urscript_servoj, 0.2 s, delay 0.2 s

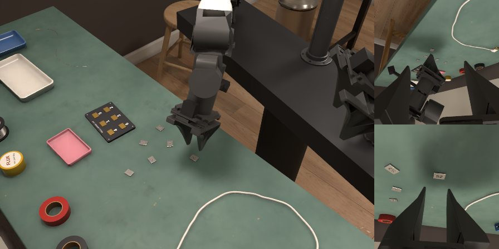R joints 49 47 66 40 102 21, 425 95 43, 45 21 -87, -42 91 0, 30. L joints -17 -32 120 72 60 -50, 247 300 201, 44 -39 -81, 62 78 -4, 75. Camera 722 545 667, -36 -59 -72, -85 53 -1
servoj([0.8598, 0.8250, 1.1472, 0.6960, 1.7763, 0.3706]) # right
rq_move(153) # right
servoj([-0.3052, -0.5571, 2.0877, 1.2583, 1.0448, -0.8690]) # left
rq_move(0) # left

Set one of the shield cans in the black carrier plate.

servoj([0.8595, 0.8773, 1.1479, 0.6346, 1.7916, 0.3880]) # right
